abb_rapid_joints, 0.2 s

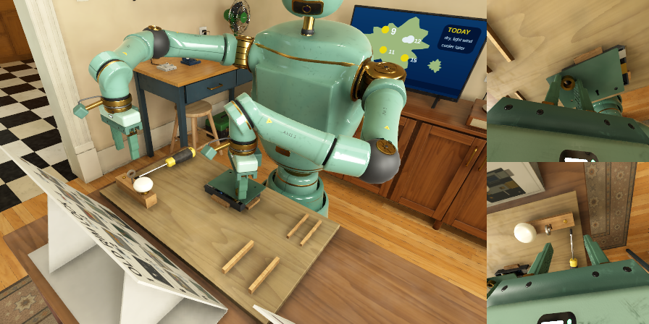R joints 113 32 -101 72 -114 106 5, 598 -225 128, 0 -1 -100, 0 -100 1, 60. L joints 87 23 -74 100 124 -129 -98, 479 74 77, 1 1 -100, -61 -79 -1, 25. Torso joints 233. Base. Camera 938 426 551, -66 -50 -56, -62 78 4
T_ROB_R: MoveAbsJ [112.8,31.9,-101.4,72.1,-113.5,106.3,5.5], vmax, fine, tool0;
T_ROB_R: g_MoveTo 60.1;
T_ROB_L: MoveAbsJ [87.3,22.7,-73.7,99.8,123.9,-128.8,-97.9], vmax, fine, tool0;
T_ROB_L: g_MoveTo 25.4;
Set_torso [232.6];
Set_base [0.0,0.0,0.0];

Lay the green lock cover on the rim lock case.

T_ROB_R: MoveAbsJ [112.7,31.9,-101.4,72.1,-113.6,106.3,5.5], vmax, fine, tool0;
T_ROB_L: MoveAbsJ [87.0,21.2,-74.8,101.1,123.2,-127.7,-95.7], vmax, fine, tool0;
T_ROB_L: g_MoveTo 0.1;
Set_base [-0.2,0.0,0.0];
